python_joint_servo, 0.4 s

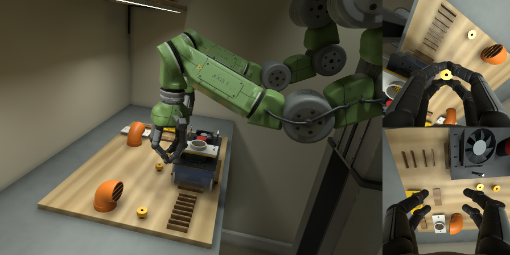R joints -10 -29 82 58 123 144 46, 447 -131 149, 0 0 -100, 4 100 0, 67, tips 18 -41 146, 18 42 146, -18 42 146, -18 -42 147. L joints -6 -37 81 67 56 -143 -86, 422 160 140, 1 0 -100, 85 52 1, 0, tips 19 5 146, 18 -3 145, -18 -3 146, -18 3 146. Torso joints 809. Base. Camera 277 735 473, 14 -91 -39, -98 -19 10
right.servo_j([-0.178, -0.509, 1.435, 1.006, 2.154, 2.512, 0.801])
right.gripper.move(0.067)
right.move_thumb(0.018, -0.041, 0.146)
right.move_index(0.018, 0.042, 0.146)
right.move_middle(-0.018, 0.042, 0.146)
right.move_ring(-0.018, -0.042, 0.147)
left.servo_j([-0.112, -0.645, 1.412, 1.176, 0.980, -2.499, -1.501])
left.gripper.move(0.000)
left.move_thumb(0.019, 0.005, 0.146)
left.move_index(0.018, -0.003, 0.145)
left.move_middle(-0.018, -0.003, 0.146)
left.move_ring(-0.018, 0.003, 0.146)
torso.move(0.809)
base.move(0.000, 0.000, 0.000)

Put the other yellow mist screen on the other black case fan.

right.servo_j([0.014, -0.344, 1.309, 0.890, 2.253, 2.368, 0.723])
right.gripper.move(0.068)
right.move_thumb(0.018, -0.042, 0.146)
right.move_middle(-0.018, 0.042, 0.147)
left.servo_j([-0.299, -0.872, 1.556, 1.338, 1.153, -2.708, -1.457])
left.move_thumb(0.019, -0.011, 0.138)
left.move_index(0.018, 0.018, 0.133)
left.move_middle(-0.018, 0.020, 0.132)
left.move_ring(-0.018, -0.021, 0.132)
torso.move(0.806)
